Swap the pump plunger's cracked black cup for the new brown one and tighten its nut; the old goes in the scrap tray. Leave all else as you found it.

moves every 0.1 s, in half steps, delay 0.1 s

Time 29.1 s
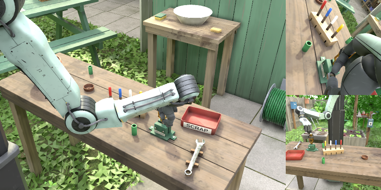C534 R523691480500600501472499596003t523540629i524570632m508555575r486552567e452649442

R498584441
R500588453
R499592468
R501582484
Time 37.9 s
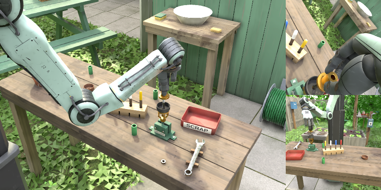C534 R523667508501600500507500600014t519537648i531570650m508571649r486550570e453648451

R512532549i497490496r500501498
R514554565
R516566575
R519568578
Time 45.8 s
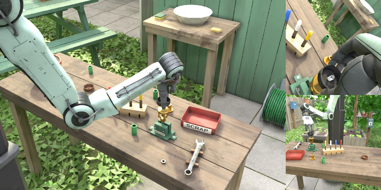C534 R523680508501600500508500600049t520521649i531590650m508589650r486550569e448650450

R500444500r500502499
R507462502501506502500
R516482505501512502500
R528500511500522500500
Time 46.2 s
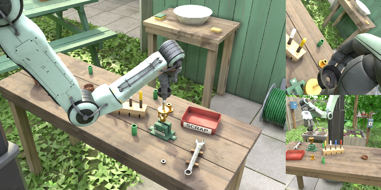C534 R524670509500600500511500599050t520521649i531590650m508590650r486552567e452648451

R538514514500530500500
R543520518500534500500
R546522518500536500500
R546524518499536498500
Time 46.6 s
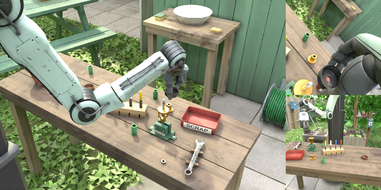C534 R533673512499600500533500594050t520520649i531590650m508590650r486552567e453648452

R546526518500536497500
R545530516500538497500
R545536516500538497500
R546542518500536497500
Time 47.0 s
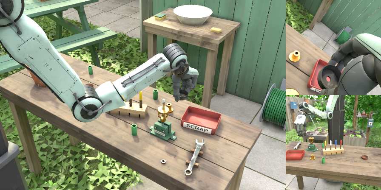C534 R544680516499600500561501579050t520520649i531590650m508590650r486552567e454646455

R548546517500536497500
R548550517500538497500
R546556518500538497500
R546560518500536497500
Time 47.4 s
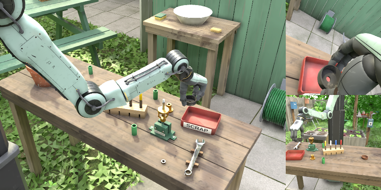C534 R554690519499600500579501561050t520520649i531590650m508590650r486552567e456645458

R545562516500536497500
R545562516500536497500
R542556516499534498500
R532542513499526498500
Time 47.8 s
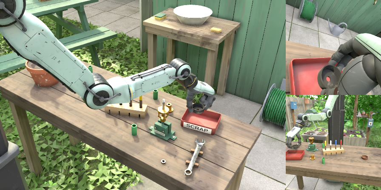C534 R564703523499600500593501538050t520520649i531590650m508590650r486552567e462641464

R519528508500518497500
R508514504
hold
R500500500
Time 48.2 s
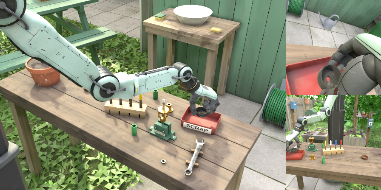C534 R568708524500600500596500527050t520520649i531590650m508590650r486552567e467636468

hold
R500504500
R497514502
R494528505
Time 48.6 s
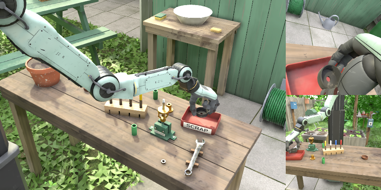C534 R567709524500600500596500527050t520520649i531590650m508590650r486552567e467636468

R492544506
R495552506
R497546502
R500530500t500506500i500497500m500497500
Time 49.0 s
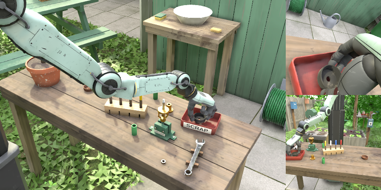C534 R566719526500600500596500528050t520520649i531590650m508590650r486552567e468634470

R500514500t500502500i500499500m500499500
Rt500500499i500501500m500501500
Rt500499500
Ri500501500m500501500
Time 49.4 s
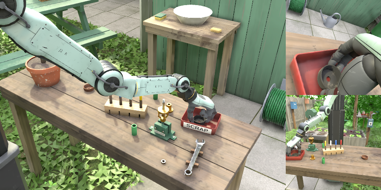C534 R566722526500600500596500527053t519519648i531591650m508591650r486552567e470633471

Rt500499500i500501500m500501500
Rt500497500i500503500m500503500
Rt500493500i500507500m500508500r500498503
Rm500510500r500497507
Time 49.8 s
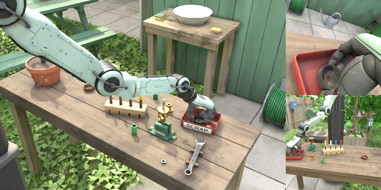C534 R566722526500600500596500527057t519517649i531593650m508593650r486552567e470633471

Rt500496500m500509500r500497508
Rt501500500i500502500r500498507
Rt500501500r500500505
Rr500500504
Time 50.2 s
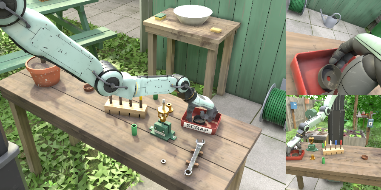C534 R566722526500600500596500527069t520512649i531599650m508602650r486548577e470633471

hold
Rm500499500
hold
Rm499498500
Rm499498500
Rm500497500
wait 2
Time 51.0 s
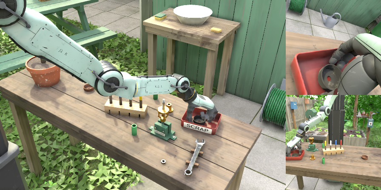C534 R566722526500600500596500527068t519513649i531599650m508600650r486548580e470633471

R500476500t500498500i500502500m500502500
R500452500m500503500
R496434501
R488428507m500501500
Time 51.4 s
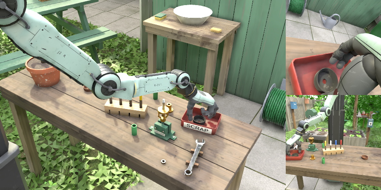C534 R566715526500600500596500527071t519511649i531601650m508601650r486548580e468635470

R466446525500496503500
R447470542500490503500
R430486557500488500500
R419492566500486500500
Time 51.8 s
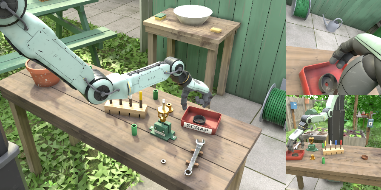C534 R557704532500600500595500532071t519511649i531601650m508602650r486548580e461639469

R413492568500486500500
R412494566500486500500
R414494565500486503500
R416494565500486503500
